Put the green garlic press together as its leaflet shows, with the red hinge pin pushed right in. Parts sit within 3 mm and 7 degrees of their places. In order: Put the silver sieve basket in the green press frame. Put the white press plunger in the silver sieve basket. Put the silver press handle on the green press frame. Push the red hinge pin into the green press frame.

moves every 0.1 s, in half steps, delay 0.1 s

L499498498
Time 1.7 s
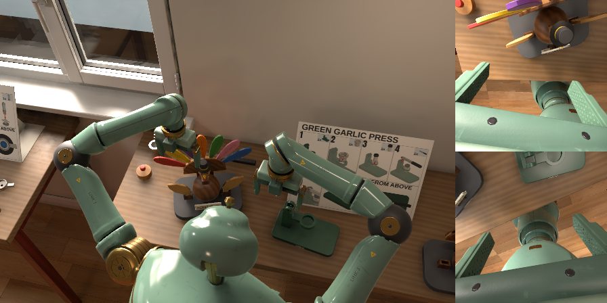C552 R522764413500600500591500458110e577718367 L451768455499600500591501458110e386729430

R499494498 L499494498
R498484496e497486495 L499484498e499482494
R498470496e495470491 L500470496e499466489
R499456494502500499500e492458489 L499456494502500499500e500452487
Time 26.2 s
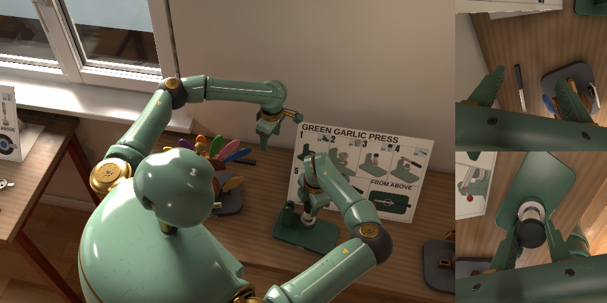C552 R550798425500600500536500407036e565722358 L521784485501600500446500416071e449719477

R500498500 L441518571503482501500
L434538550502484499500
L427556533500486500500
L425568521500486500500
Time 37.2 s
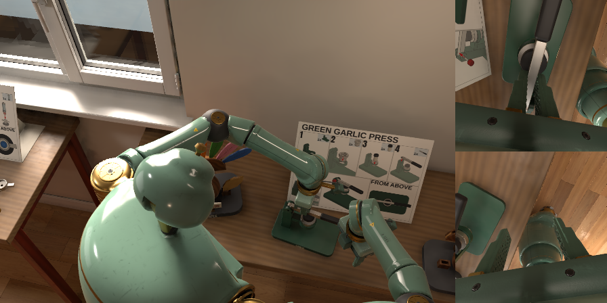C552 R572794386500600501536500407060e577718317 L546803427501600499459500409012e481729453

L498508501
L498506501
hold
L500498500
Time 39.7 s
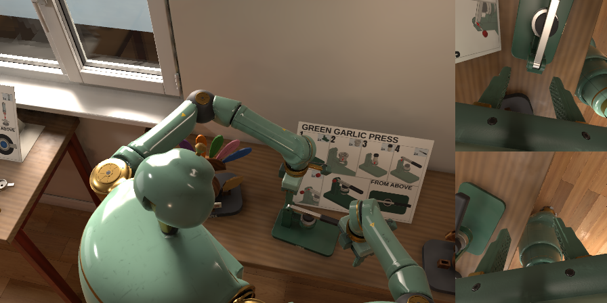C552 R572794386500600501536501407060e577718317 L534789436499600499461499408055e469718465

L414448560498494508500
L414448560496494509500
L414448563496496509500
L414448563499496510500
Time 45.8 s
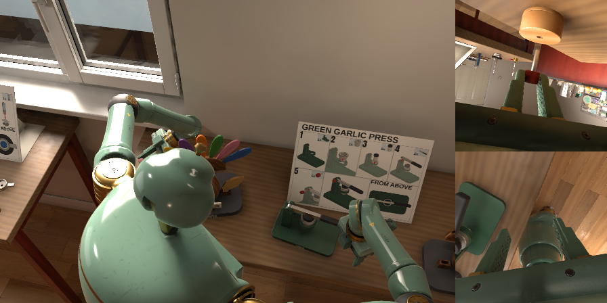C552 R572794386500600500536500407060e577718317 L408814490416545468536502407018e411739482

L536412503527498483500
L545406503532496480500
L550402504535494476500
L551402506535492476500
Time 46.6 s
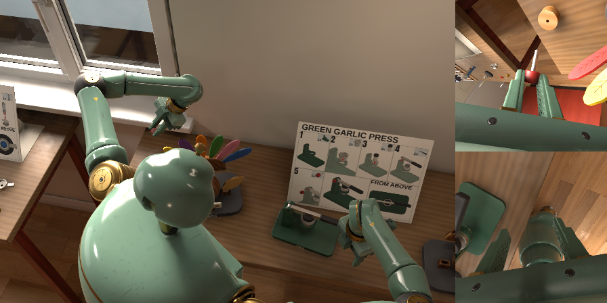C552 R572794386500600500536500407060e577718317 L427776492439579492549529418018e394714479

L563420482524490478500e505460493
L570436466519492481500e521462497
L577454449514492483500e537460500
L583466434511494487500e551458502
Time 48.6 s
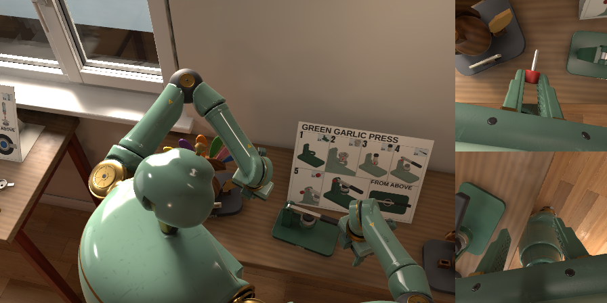C552 R572794386500600500536500407060e577718317 L506788433497595530586518452018e463703466

L575560436509494475500
L573558437509494475500
L565552448506494478500
L553540464504496482500
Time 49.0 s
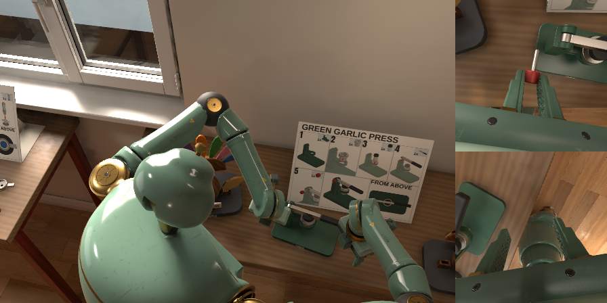C552 R572794386500600500536500407060e577718317 L521801420511592537590506458018e479712453

L539526483502498487500
L522514499
L513506507501500497500
L506502506
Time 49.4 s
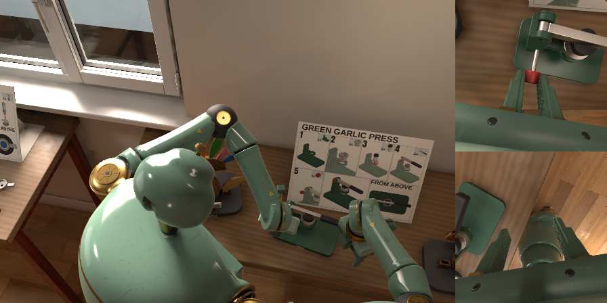C552 R572794386500600500536500407060e577718317 L528806418516591539591501460018e484718447

L502500504
hold
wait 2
L500498500
L502498504
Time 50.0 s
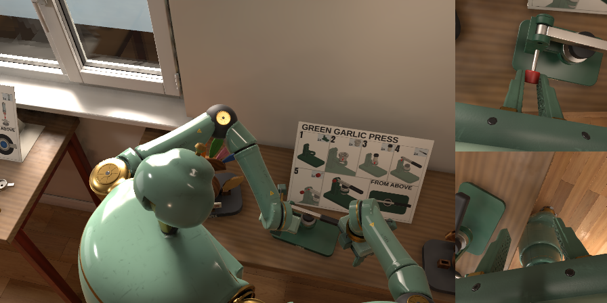C552 R572794386500600500536500407060e577718317 L528806418517591539591501460018e484718448

L503498505
L504498507
L504498507
L504498507
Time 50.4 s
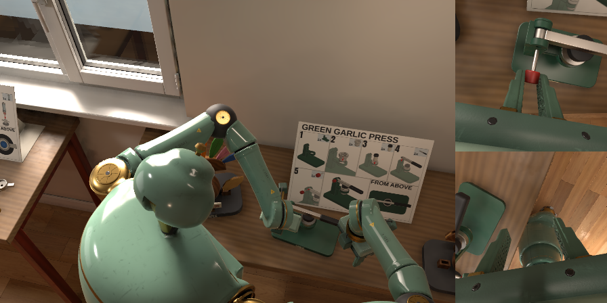C552 R572794386500600500536500407060e577718317 L529806419517591539591501460018e484718448

L503498505
L501498506
L502500508
L502500508
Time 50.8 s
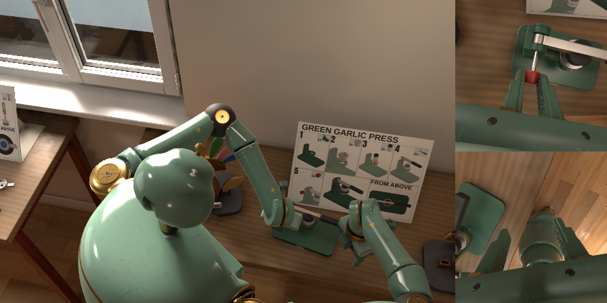C552 R572794386500600501536500407060e577718317 L530805421517591539591501460018e483718449

L504498507
L504498507
L503500510
L503500510
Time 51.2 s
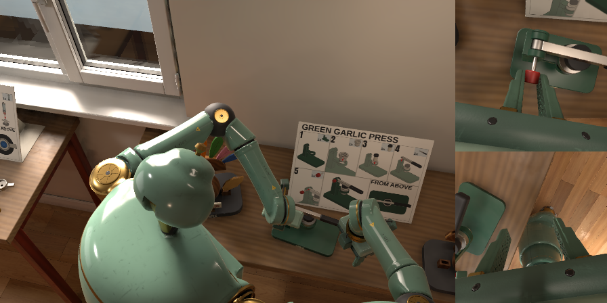C552 R572794386500600501536500407060e577718317 L531805422517591539591501460018e483718450

L504498511
L503498510
L503498510
L505500509
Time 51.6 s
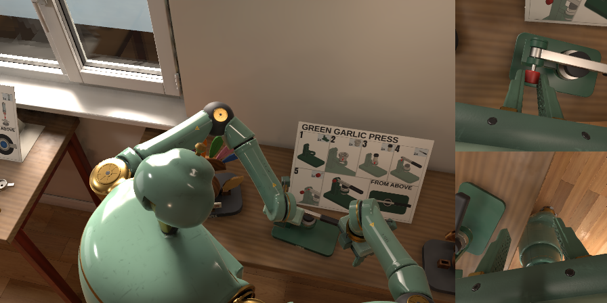C552 R572794386500600500536500407060e577718317 L532805425517591539591501460018e482719451

L505500509
L502500508
L501498506
hold
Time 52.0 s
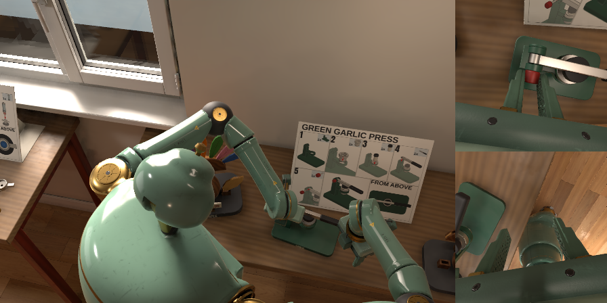C552 R572794386500600501536500407060e577718317 L532806426517591539591501460018e482719452

hold
L502500504500498500532
hold
hold
L498500501
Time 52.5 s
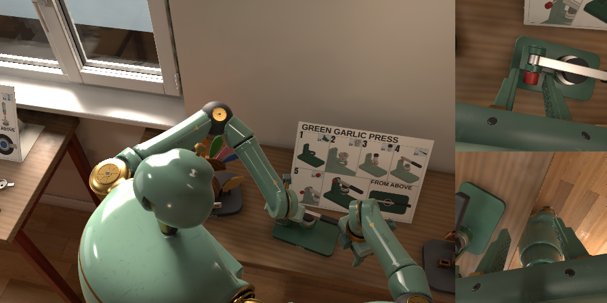C552 R572794386500600501536500407060e577718317 L533805427516591538592501460049e482719452

L497498499
L498490496
L498482496
L497464495
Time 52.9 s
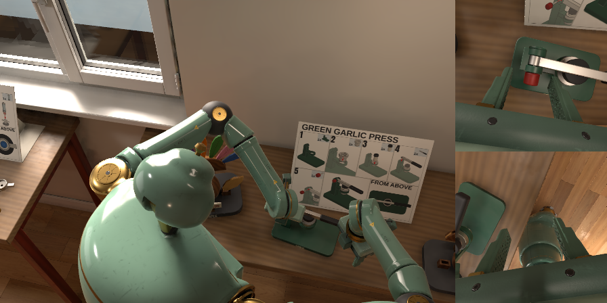C552 R572794386500600500536500407060e577718317 L533805427516591539592501460050e481719452

L495444491
L494422489e489450501
L494408489
L495410491500500500500
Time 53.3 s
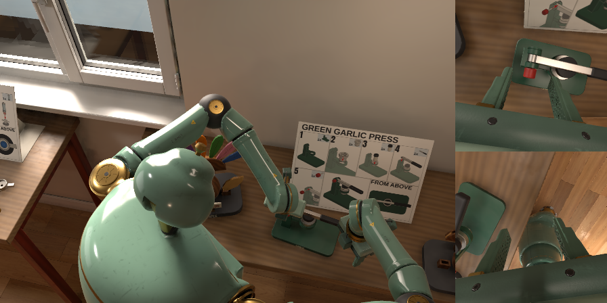C552 R572794386500600500536500407060e577718317 L532794425516591538592500460050e480711452

L495422491
L497442495
L498464496
L499484498
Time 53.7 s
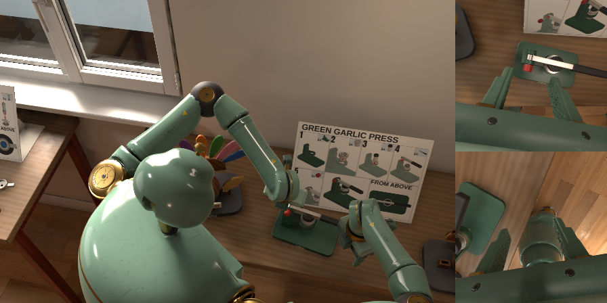C552 R572794386500600500536500407060e577718317 L531778424517591538592500460050e477700451

L499494498
hold
hold
hold
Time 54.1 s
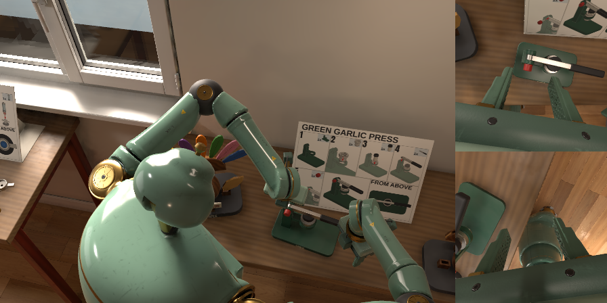C552 R572794386500600500536500407060e577718317 L531776423516591538592500460050e476698451

hold
hold
hold
hold
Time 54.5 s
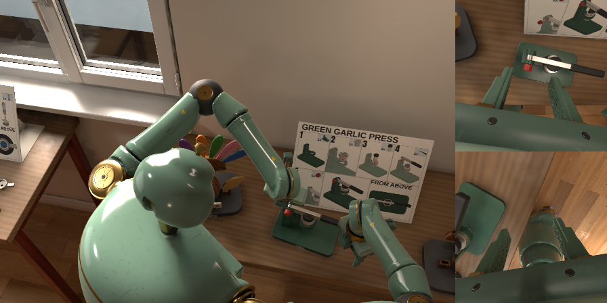C552 R572794386500600500536500407060e577718317 L531776423516591539592500460050e476698451

hold
hold
hold
hold
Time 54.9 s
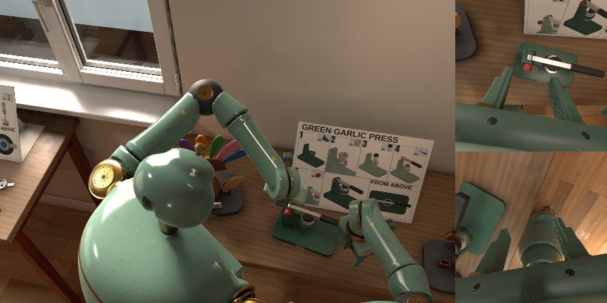C552 R572794386500600500536500407060e577718317 L531776423516591539592500460050e476698451

done
